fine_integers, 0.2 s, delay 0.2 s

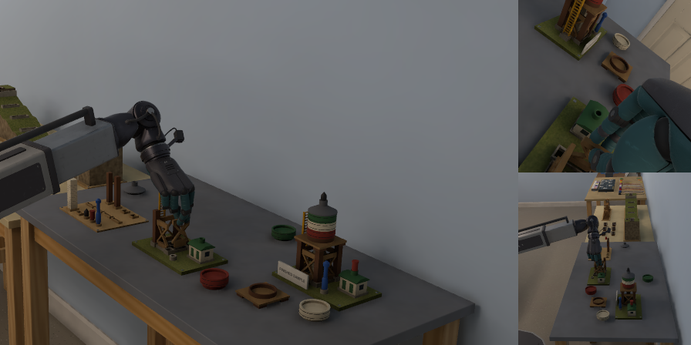R 679 -74 85, 10 0 -99, -9 -100 -1, 1, tips 15 39 122, 23 55 121, 6 55 123, -8 29 64, -17 31 56. Base. Camera -386 -1318 678, 69 66 -28, 70 -71 5
67851,-7423,8527,-31275,1472,-1624,105,1470,3890,12166,2341,5507,12124,630,5483,12266,-753,2912,6383,-1699,3099,5633,0,0,0

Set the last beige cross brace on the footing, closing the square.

67848,-7423,7590,-31271,1482,-1625,0,1505,4780,11851,2296,5273,12029,540,4995,12088,-774,2940,6267,-1648,3104,5704,-3,13,1
